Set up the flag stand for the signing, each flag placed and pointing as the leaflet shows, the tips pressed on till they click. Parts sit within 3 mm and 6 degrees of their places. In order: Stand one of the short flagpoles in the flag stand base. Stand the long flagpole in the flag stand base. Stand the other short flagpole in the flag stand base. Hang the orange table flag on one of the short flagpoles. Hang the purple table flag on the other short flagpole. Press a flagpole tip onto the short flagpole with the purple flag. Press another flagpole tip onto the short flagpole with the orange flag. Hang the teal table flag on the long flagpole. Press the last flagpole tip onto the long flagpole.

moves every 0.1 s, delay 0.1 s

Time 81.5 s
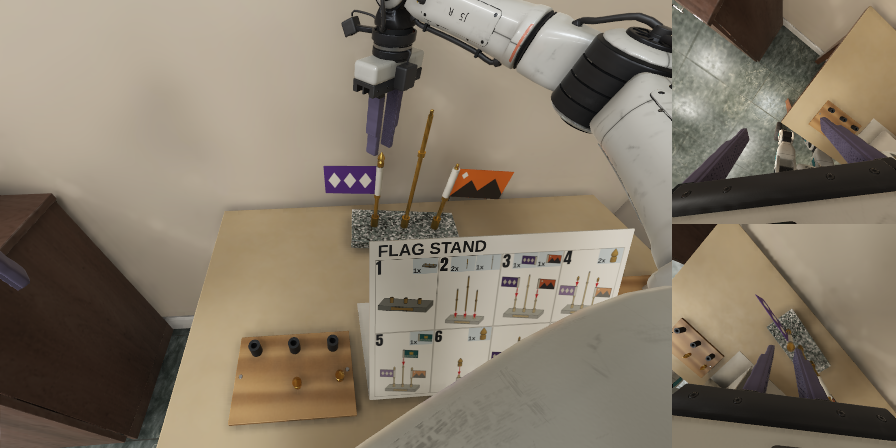C546 R522583381500600500573500569035e573530328 L413562275500600501566500575128e380506208 E472546

R471512466
R470520464
R471524464
R471525464e496507501
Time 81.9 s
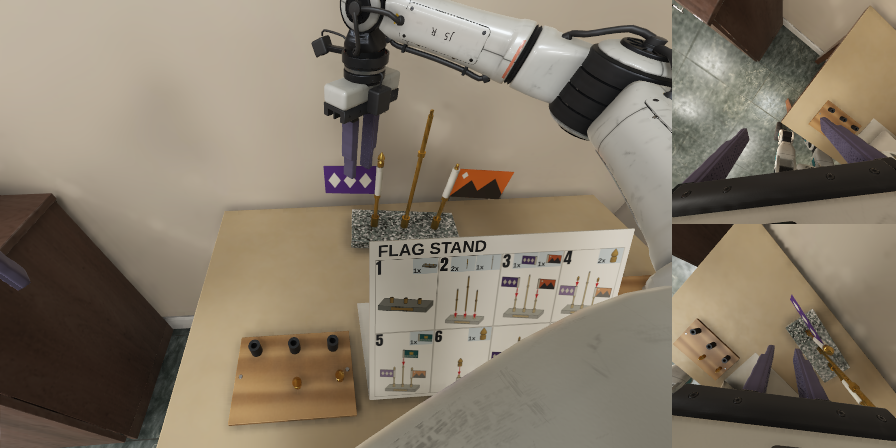C546 R510589367500600500573500569035e573533328 L413562275500600500566500575128e380506208 E472546

R472526464
R475526463
R477526462
R478525461
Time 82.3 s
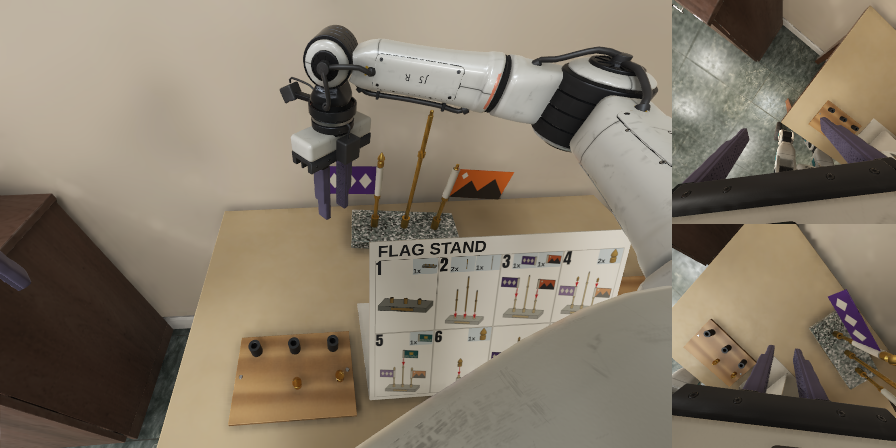C546 R498600350500600500573500569035e570537329 L413562275500600500566500575128e380506208 E472546

R481526460500500500500
R484527459
R486526458
R489525457
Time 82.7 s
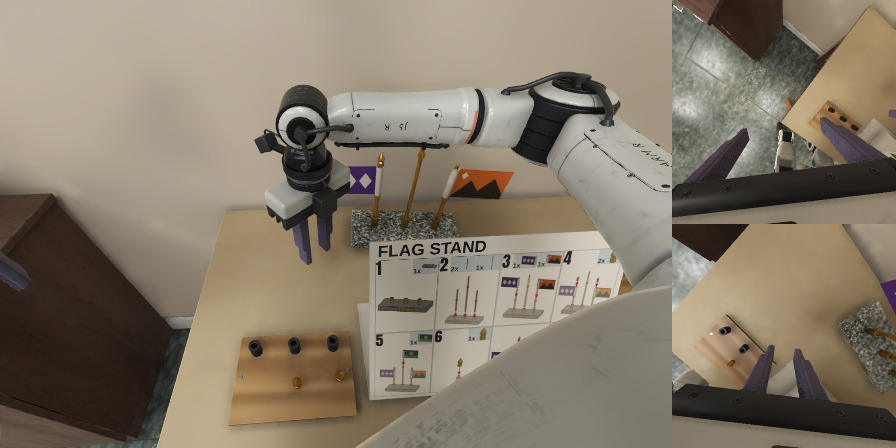C546 R490612332500600501573499569035e565542329 L413562275500600500566500575128e380506208 E472546

R491526456
R492525456
R493525456
R494525456
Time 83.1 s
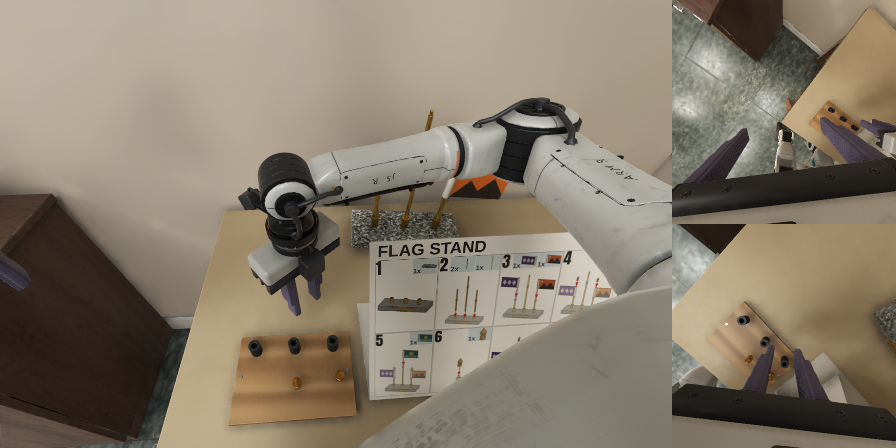C546 R486623313500600501573499569035e560549329 L413562275500600500566500575128e380506208 E472546

R494525456e481516497
R494523459e480515496
R495520465e481515495
R497514475
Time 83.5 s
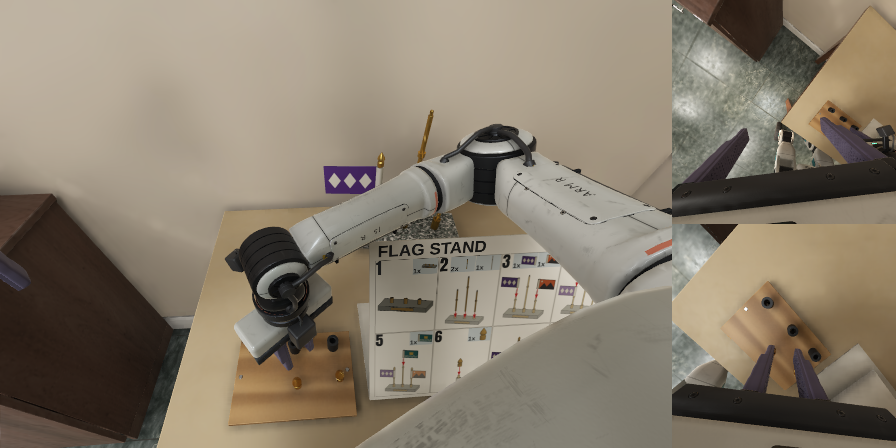C546 R484634294500600500573499569035e551556328 L413562275500600500566500575128e380506208 E472546

R498509485
R499504493
hold
hold
